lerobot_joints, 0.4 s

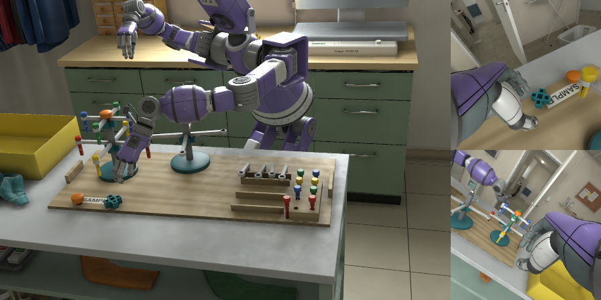R joints 150 111 -78 123 121 -72 -15, 347 -351 305, 31 21 -93, 76 53 37, 22, tips 15 29 124, 24 66 126, 6 65 126, -10 40 66. L joints 121 21 -94 67 60 -63 85, 722 74 105, 12 -27 -96, -91 -42 1, 51, tips 15 -13 124, 24 -80 125, 7 -80 125, -10 -40 66. Torso joints 382. Base. Camera 1455 1339 934, -60 -64 -48, -70 71 -9
{"right_j1.pos": 149.9, "right_j2.pos": 110.5, "right_j3.pos": -77.6, "right_j4.pos": 122.9, "right_j5.pos": 121.4, "right_j6.pos": -72.5, "right_j7.pos": -15.0, "right_grip.pos": 23, "right_thumb_x.pos": 14.7, "right_thumb_y.pos": 28.6, "right_thumb_z.pos": 124.2, "right_index_x.pos": 24.2, "right_index_y.pos": 65.7, "right_index_z.pos": 125.7, "right_middle_x.pos": 6.3, "right_middle_y.pos": 65.0, "right_middle_z.pos": 125.5, "right_ring_x.pos": -9.9, "right_ring_y.pos": 40.4, "right_ring_z.pos": 66.1, "left_j1.pos": 121.3, "left_j2.pos": 21.5, "left_j3.pos": -93.8, "left_j4.pos": 67.0, "left_j5.pos": 59.6, "left_j6.pos": -62.9, "left_j7.pos": 84.8, "left_grip.pos": 53, "left_thumb_x.pos": 14.6, "left_thumb_y.pos": -13.4, "left_thumb_z.pos": 123.9, "left_index_x.pos": 23.9, "left_index_y.pos": -79.7, "left_index_z.pos": 125.3, "left_middle_x.pos": 6.7, "left_middle_y.pos": -79.6, "left_middle_z.pos": 124.9, "left_ring_x.pos": -10.1, "left_ring_y.pos": -40.4, "left_ring_z.pos": 65.9, "t1.pos": 381.9, "forward.pos": 0.0, "left.pos": 0.0, "turn_left.pos": 0.0}

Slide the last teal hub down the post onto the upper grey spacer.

{"right_j1.pos": 149.8, "right_j2.pos": 110.7, "right_j3.pos": -77.8, "right_j4.pos": 123.0, "right_j5.pos": 121.4, "right_j6.pos": -72.3, "right_j7.pos": -15.1, "right_grip.pos": 23, "right_thumb_x.pos": 14.8, "right_thumb_y.pos": 28.7, "right_thumb_z.pos": 124.2, "right_index_x.pos": 24.2, "right_index_y.pos": 65.8, "right_index_z.pos": 125.7, "right_middle_x.pos": 6.7, "right_middle_y.pos": 65.4, "right_middle_z.pos": 125.5, "right_ring_x.pos": -9.8, "right_ring_y.pos": 40.2, "right_ring_z.pos": 65.3, "left_j1.pos": 115.6, "left_j2.pos": 8.2, "left_j3.pos": -93.0, "left_j4.pos": 40.5, "left_j5.pos": 59.3, "left_j6.pos": -54.5, "left_j7.pos": 82.5, "left_grip.pos": 53, "left_thumb_x.pos": 14.7, "left_thumb_y.pos": -13.3, "left_thumb_z.pos": 123.9, "left_index_x.pos": 23.6, "left_index_y.pos": -80.5, "left_index_z.pos": 125.3, "left_middle_x.pos": 6.7, "left_middle_y.pos": -79.7, "left_middle_z.pos": 124.8, "left_ring_x.pos": -10.1, "left_ring_y.pos": -40.4, "left_ring_z.pos": 66.0, "t1.pos": 383.1, "forward.pos": 0.0, "left.pos": 0.1, "turn_left.pos": 0.0}
